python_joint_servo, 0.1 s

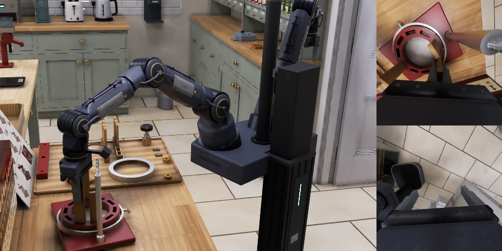R joints 51 -5 -13 90 -10 76 -63, 182 -566 1167, 0 0 -100, 0 -100 0, 110. L joints 91 41 -13 45 12 75 114, 1 793 1000, 0 0 -100, -56 83 0, 9. Torso joints 589. Base. Camera -1118 1427 1704, 68 -64 -36, -68 -73 3
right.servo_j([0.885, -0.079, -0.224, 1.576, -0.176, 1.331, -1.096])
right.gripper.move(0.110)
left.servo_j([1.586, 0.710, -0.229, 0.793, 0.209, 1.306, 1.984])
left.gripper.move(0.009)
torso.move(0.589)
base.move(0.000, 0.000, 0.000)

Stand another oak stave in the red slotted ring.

left.servo_j([1.587, 0.724, -0.229, 0.785, 0.211, 1.305, 1.984])
left.gripper.move(0.000)
